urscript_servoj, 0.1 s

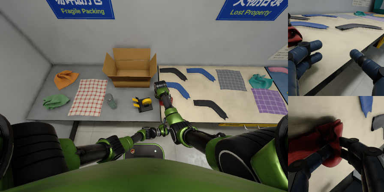R joints -13 14 70 -2 -84 102, 533 -209 856, 1 -66 -75, 2 -75 66, 4, tips 0 -11 146, 12 10 148, -12 10 148. L joints -55 6 39 134 -50 -56, 350 -233 846, 67 -74 -9, -74 -67 0, 46, tips 0 32 145, 12 -31 147, -12 -31 146. Torso joints 760. Base. Head 0 62. Camera 97 -1 1747, 47 0 -88, 0 -100 0
servoj([-0.2345, 0.2411, 1.2171, -0.0264, -1.4636, 1.7886]) # right
rq_move(246) # right
set_thumb([0.000, -0.011, 0.146]) # right
set_index([0.012, 0.010, 0.148]) # right
set_middle([-0.012, 0.010, 0.148]) # right
servoj([-0.9517, 0.1127, 0.6759, 2.3452, -0.8770, -0.9860]) # left
rq_move(162) # left
set_thumb([0.000, 0.032, 0.145]) # left
set_index([0.012, -0.031, 0.147]) # left
set_middle([-0.012, -0.031, 0.146]) # left
set_torso([0.760])
set_base([0.000, 0.000, 0.0000])
set_head([0.0001, 1.0836])

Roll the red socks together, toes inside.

servoj([-0.2654, 0.2549, 1.1686, -0.0683, -1.4414, 1.8086]) # right
rq_move(255) # right
set_thumb([0.000, -0.001, 0.142]) # right
set_index([0.012, 0.002, 0.145]) # right
set_middle([-0.012, 0.002, 0.145]) # right
rq_move(161) # left
set_head([0.0028, 1.0831])
